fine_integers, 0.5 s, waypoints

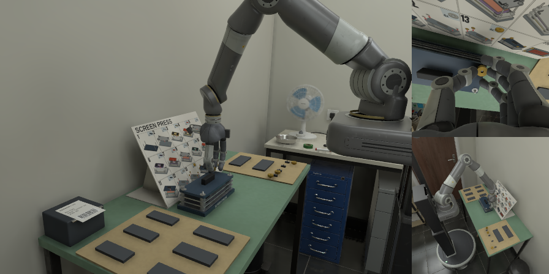R 571 8 95, 1 -4 -100, 18 -98 4, 18, tips 0 -18 174, 30 9 174, 0 24 178, -30 8 174. Base. Camera 89 968 481, 46 -86 -24, -88 -48 2
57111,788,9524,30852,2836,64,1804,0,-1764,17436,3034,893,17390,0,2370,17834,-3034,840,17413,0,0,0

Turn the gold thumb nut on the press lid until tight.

57378,634,9627,29407,-9833,-229,323,0,-84,16692,3034,792,17390,0,279,17143,-3034,829,17417,-2,3,-3
